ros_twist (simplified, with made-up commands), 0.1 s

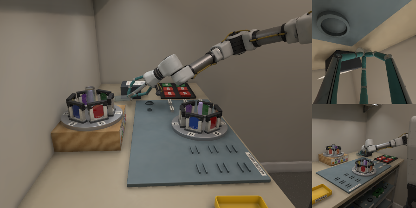R 799 -480 47, 71 -35 -61, 71 37 60, 3, tips 0 -8 199, 6 5 199, -7 4 199. Base. Camera 679 570 414, -2 -93 -37, -100 2 0

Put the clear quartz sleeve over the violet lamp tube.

twist: {linear: {x: 0.000, y: 0.028, z: 0.091}, angular: {x: 0.00, y: 0.00, z: 0.00}}
gripper: {position: 0.006}
thumb: {thumb_x: 0.000, thumb_y: 0.000, thumb_z: 0.000}
index: {index_x: 0.000, index_y: 0.000, index_z: 0.000}
middle: {middle_x: 0.000, middle_y: 0.000, middle_z: 0.000}
cmd_vel: {linear: {x: 0.000, y: 0.000}, angular: {z: 0.00}}
